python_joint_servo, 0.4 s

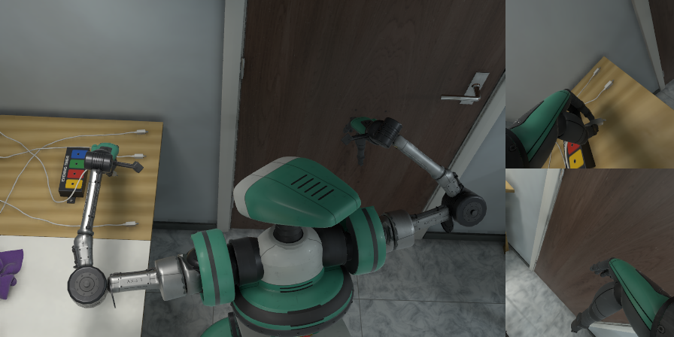R joints 142 90 -69 136 -80 100 -133, 397 -280 980, -1 0 -100, 100 0 -1, 96, tips 15 -12 123, 21 106 124, 4 106 125, -13 107 122, -28 104 102. L joints 87 95 -50 112 90 -67 -1, 536 421 859, 3 13 -99, -96 30 1, 1, tips 16 -35 124, 16 -57 126, 6 -44 65, -10 -41 58, -22 -41 52. Torso joints 74. Base. Camera -551 363 2500, 51 -18 -84, -24 -97 6
right.servo_j([2.472, 1.567, -1.199, 2.376, -1.388, 1.738, -2.316])
right.gripper.move(0.096)
right.move_thumb(0.015, -0.012, 0.123)
right.move_index(0.021, 0.106, 0.124)
right.move_middle(0.004, 0.106, 0.125)
right.move_ring(-0.013, 0.107, 0.122)
right.move_little(-0.028, 0.104, 0.102)
left.servo_j([1.526, 1.653, -0.879, 1.948, 1.574, -1.164, -0.010])
left.gripper.move(0.001)
left.move_thumb(0.016, -0.035, 0.124)
left.move_index(0.016, -0.057, 0.126)
left.move_middle(0.006, -0.044, 0.065)
left.move_ring(-0.010, -0.041, 0.058)
left.move_little(-0.022, -0.041, 0.052)
torso.move(0.074)
base.move(0.000, 0.000, 0.000)

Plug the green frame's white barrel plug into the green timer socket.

left.servo_j([1.494, 1.528, -0.849, 2.030, 0.989, -1.260, 0.045])
left.gripper.move(0.000)
left.move_thumb(0.017, -0.046, 0.121)
left.move_index(0.018, -0.046, 0.122)
left.move_middle(0.006, -0.045, 0.063)
left.move_ring(-0.010, -0.043, 0.056)
left.move_little(-0.022, -0.041, 0.051)
